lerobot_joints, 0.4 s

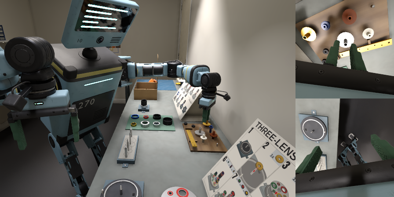R joints 143 68 -93 110 -72 108 -99, 420 -368 268, 0 0 -100, -60 -80 0, 110. L joints 118 43 -93 76 92 -90 32, 597 314 109, 0 0 -100, -2 -100 0, 24. Torso joints 422. Base. Camera 836 -527 514, -56 76 -34, 81 59 1
{"right_j1.pos": 143.1, "right_j2.pos": 68.4, "right_j3.pos": -93.2, "right_j4.pos": 110.1, "right_j5.pos": -71.7, "right_j6.pos": 107.6, "right_j7.pos": -98.5, "right_grip.pos": 100, "left_j1.pos": 117.9, "left_j2.pos": 42.9, "left_j3.pos": -92.6, "left_j4.pos": 76.3, "left_j5.pos": 91.9, "left_j6.pos": -89.8, "left_j7.pos": 32.2, "left_grip.pos": 22, "t1.pos": 421.6, "forward.pos": 0.0, "left.pos": 0.0, "turn_left.pos": 0.0}

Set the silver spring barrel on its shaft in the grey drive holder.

{"right_j1.pos": 143.2, "right_j2.pos": 68.4, "right_j3.pos": -93.2, "right_j4.pos": 110.1, "right_j5.pos": -71.7, "right_j6.pos": 107.7, "right_j7.pos": -98.5, "right_grip.pos": 100, "left_j1.pos": 117.5, "left_j2.pos": 43.3, "left_j3.pos": -92.6, "left_j4.pos": 77.3, "left_j5.pos": 91.6, "left_j6.pos": -89.3, "left_j7.pos": 32.9, "left_grip.pos": 22, "t1.pos": 421.7, "forward.pos": 0.1, "left.pos": -0.2, "turn_left.pos": 0.0}
